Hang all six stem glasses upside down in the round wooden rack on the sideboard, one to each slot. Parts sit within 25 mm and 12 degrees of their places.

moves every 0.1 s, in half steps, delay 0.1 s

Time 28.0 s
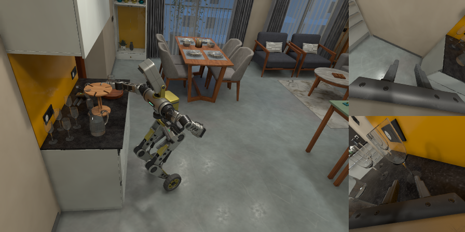C534 R301780683466539414413523545042e391753741 L491715495428564474466500594043e561728553

R493498492492500534500
R494498498492502530500
R497496500493502522500
R499498502495500516500
hold
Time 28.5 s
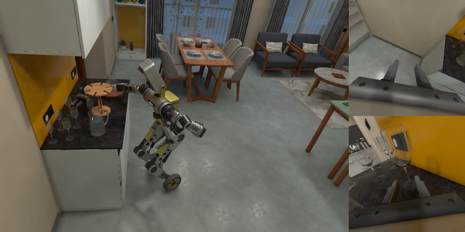C534 R300779682458523412410502544042e394757743 L491715495428564474466500594043e561728553

R500500500498500503500
hold
hold
hold
R490504480
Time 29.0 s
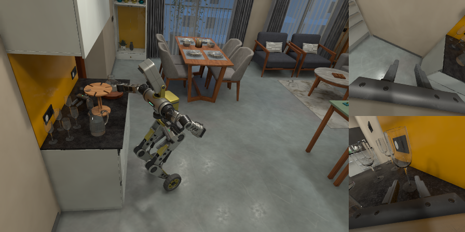C534 R300779682457520412410500544042e394758743 L491715495428564474466500594043e561728553

R481508460
R476512446
R476510449502502501500
R478510453
R479510459
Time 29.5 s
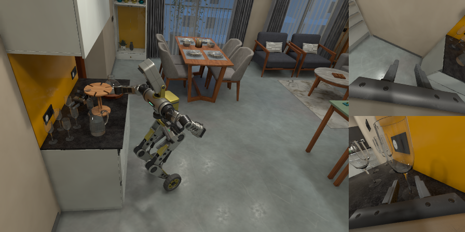C534 R294782670456521412410500544042e388761732 L491715495428564474466500594043e561728553

R483508469
R489504481
R496502492
hold
hold
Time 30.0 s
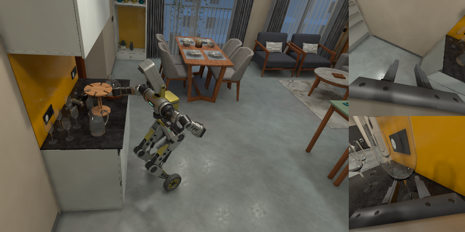C534 R292783665456521412410500544042e386761725 L491715495428564474466500594043e561728553

R499500502500500500460
R500500500500500500460
R500500500500500500460
hold
hold
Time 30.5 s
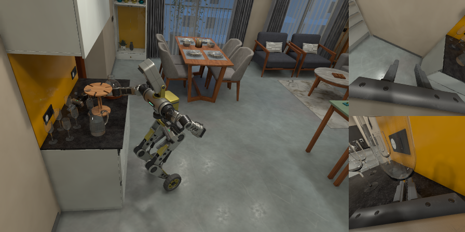C534 R292783665456521412410500544007e386761725 L491715495428564474466500594043e561728553

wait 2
R500482503498500499500
R501464508498500496500
R505448524491500488500
R509446540482500481500
R511442554477500475500
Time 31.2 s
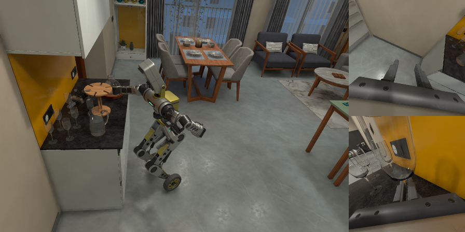C534 R293774670458518411411510544007e387757730 L491715495428564474466500594043e561728553

R510442559476500472500
R509436557476500469500
R510434553477500467500
R509428550480500467500
R508424549482502468500
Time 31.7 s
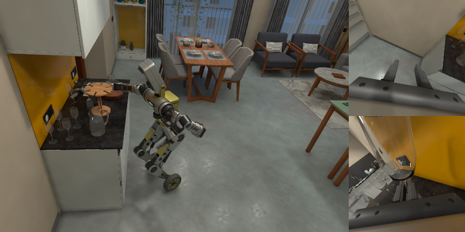C534 R295757684462511408419544539007e389751737 L491715495428564474466500594043e561728553

R510422546482502468500
R513422543480502467500
R516422538481500465500
R519424535481500465500
R523428533480500467500
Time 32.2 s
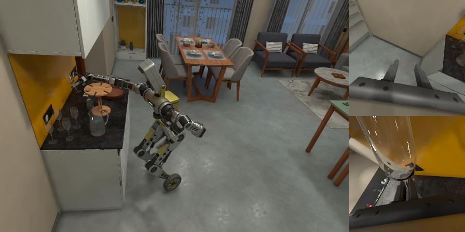C534 R299736696464507407438573530007e390743741 L491715495428564474466500594043e561728553

R530432530480500467500
R538436526483498467500
R544440524483496467500
R553448523481494465500
R559456522480494467500
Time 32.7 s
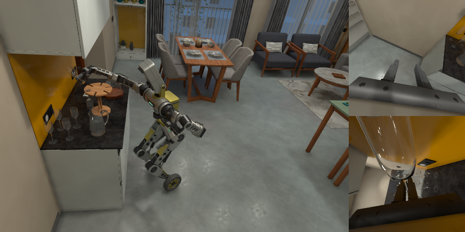C534 R309720703467503406464592515007e396739751 L491715495428564474466500594043e561728553

R561466519482494468500
R562474518482494468500
R561482516483494469500
R556488516485494473500
R549492512489494481500
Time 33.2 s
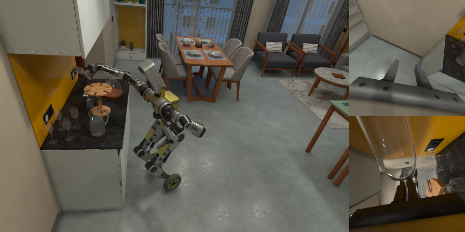C534 R325713708471496404492600499007e410738763 L491715495428564474466500594043e561728553

R540494511491496488500e533496526
R524498505e521502516
hold
hold
hold
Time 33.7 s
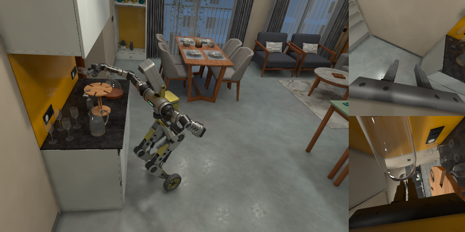C534 R331713709473494404497600495007e414737767 L491715495428564474466500594043e561728553

R500498500
R500492500e498494499 L500494500e500496500
R500482500e500484500 L500484500e500484500
R500472500e500472500 L500472500e500472500
R500462500e500464500 L500462500e500460500
R500452500e498458499 L500452500e502448504
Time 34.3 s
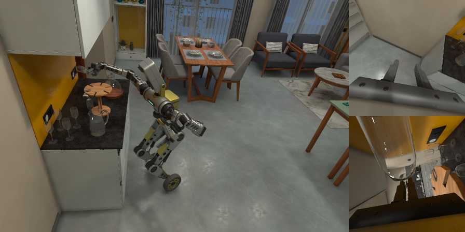C534 R331708709473494404497600495007e414732766 L491710495428564474466500594043e561722553

R500446500e497458498 L501446498e502438507
R500452500e497460498 L501452498e502446504
R500458500e500460500 L500458500e500458500
R500458500e500458500 L500460500e500460500
R500460500e500460500 L500460500e500462500
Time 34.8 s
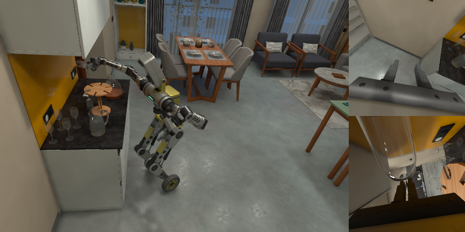C534 R331695709473494404497600495007e414721766 L491698495428564474466500594043e562709554

R500464500e500460500 L500462500e498464499
R500464500e500462500 L500464500e498464499
R500466500e500466500 L500468500e500468500
R502464501500500500500e500468500 L500466500e500466500
R500464500e500466500 L500464500e500464500
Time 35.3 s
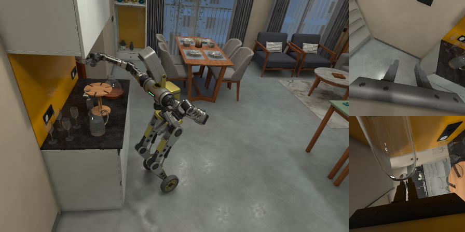C534 R331686709473494404497600495007e414711766 L491688495428564474466500594043e562699554

R500464500e500464500 L500464500e500464500
R500466500e500464500 L500466500e501466498
R500462500e502460501 L500462500e500462500
R501460498e500458500 L500460500e498462499
R500466500e500462500 L500464500e500464500
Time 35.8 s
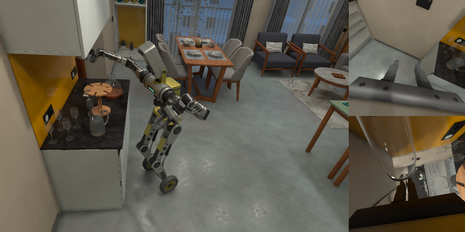C534 R331676709473494404497600495007e414701766 L491678495428564474466500594043e562689554

R500462500e500466500 L500466500e500464500
R500462500e500466500 L500464500e500464500
R500466500e500464500 L501466498e500466497
R500472500e503460502 L501474498e496482492
R500482500e503470502 L500484500e496492492
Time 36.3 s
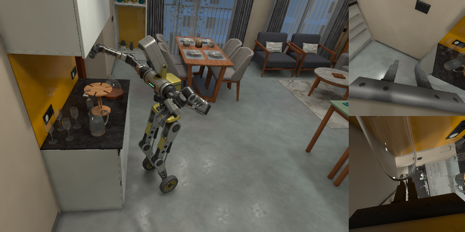C534 R331666709473494404497600495007e414691766 L491668495428564474466500594043e561681553

hold
hold
hold
hold
hold
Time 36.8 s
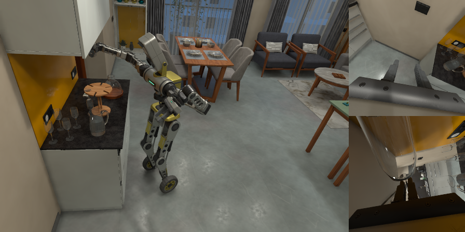C534 R331665709473494404497600495007e414690766 L491667495428564474466500594043e561681553

B500500501
B500500507
B500500516
B500500526
R501498496 L503500500 B500500535
B500500544
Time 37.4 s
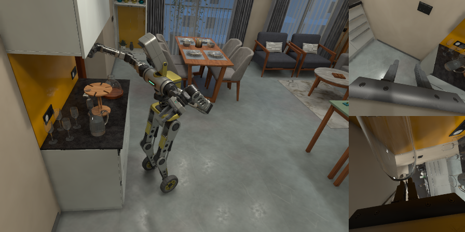C534 R328665700478494403498600495007e407690760 L501667495429564470461500592043e569681558

L503500500 B500500552
B500500560
R501500498 B500500566
B500500572
L503500500 B500500576
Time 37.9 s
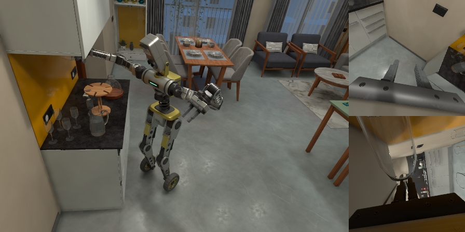C534 R325665663500494400499600494007e388690738 L537667500437564455442500581043e591681577

B500500579
B500500581
B500500583
B500500583
B500500582
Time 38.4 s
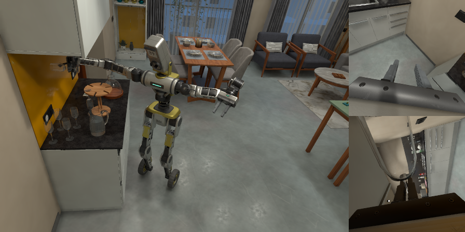C534 R333665612529494405501600494007e371690702 L585667519453564439420500561043e613681609

R500498500 B500500579
B500500575
B500500571
B500500566
B500500559
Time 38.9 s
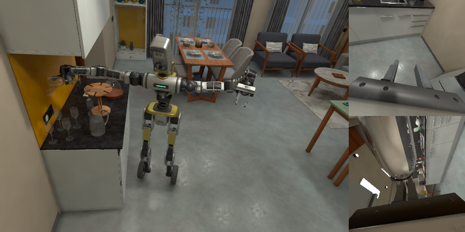C534 R355665569555494417502600495007e366690666 L622667550472564428407500536043e624681643

R499500502 L498500499 B500500551
B500500543
B500500535
R499500502 B500500526
L498500499 B500500516
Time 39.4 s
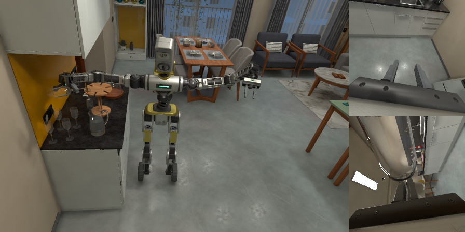C534 R373665547568494427503600495007e367690647 L640667572485564425402500520043e626681663

R498500503 L497500498
hold
hold
hold
hold
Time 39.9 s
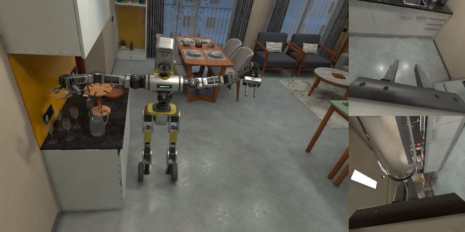C534 R374665545569494428503600495007e367690646 L641667574486564424402500518043e626681664

B498500500
B493500500
B485500501
B477500502
B469500502
B462500502
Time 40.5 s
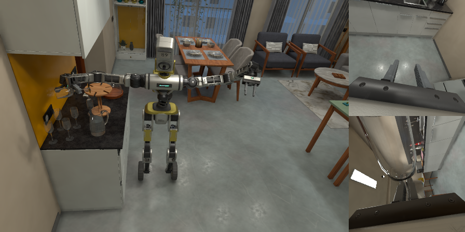C534 R374665551569494428503600495007e367690654 L641667582486564425402500518043e625681674

B455500503
B449500504
B443500504
B439500504
B435499504
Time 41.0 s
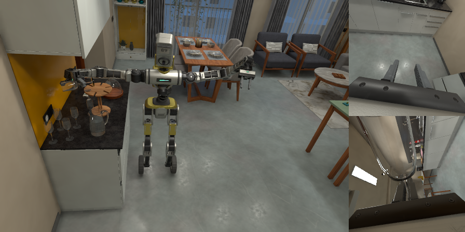C534 R374665576570494429503600495007e365690681 L639667610487564424401500517043e623681703

B432499504
B429500504
B428500505
B428500505
B428500505
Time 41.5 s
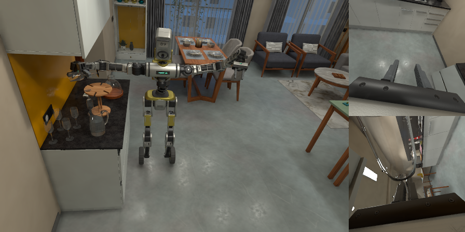C534 R372665612571494430503600495007e361690716 L637667650488564424401500515043e619681743

B429500504
B431499504
B434499504
B438500504
B443500504
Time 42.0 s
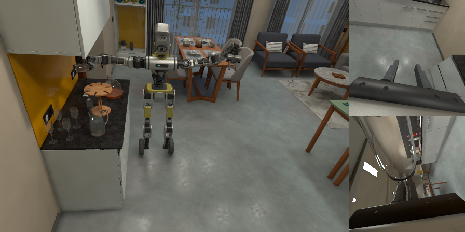C534 R369665646572494431503600495007e357690750 L634667689490564424401500513043e615681781

B448500504
B454500503
B461500502
B468500502
B475500502
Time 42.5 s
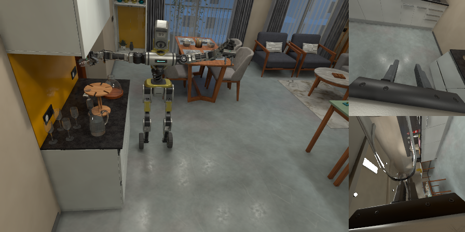C534 R368665670573494432503600495007e355690772 L632667716491564424401500512043e612681806

B483500501
B491500500
B497500496
B500500483
B501500464
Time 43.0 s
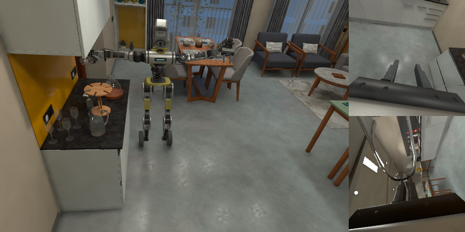C534 R366665677573494432503600495007e354690779 L631667721490564424401500513043e611681808

R495500504 L497500498 B500500448
B500500439
B499500438
B500500443
B500500454
